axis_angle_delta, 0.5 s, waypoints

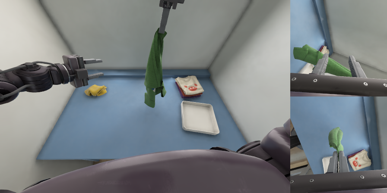R 527 -137 551, 10 7 -99, 95 -32 7, 2. L 521 136 413, 64 -67 -38, 37 -17 92, 49. Base. Camera 128 -9 689, 59 -10 -80, -16 -99 0

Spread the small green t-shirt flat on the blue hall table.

right position: 0.0 0.2 0.0; rotation: -0.14 -0.12 0.98 18.1; gripper: 0.3
left position: -0.4 -0.3 -1.8; rotation: 0.32 -0.67 -0.67 7.0
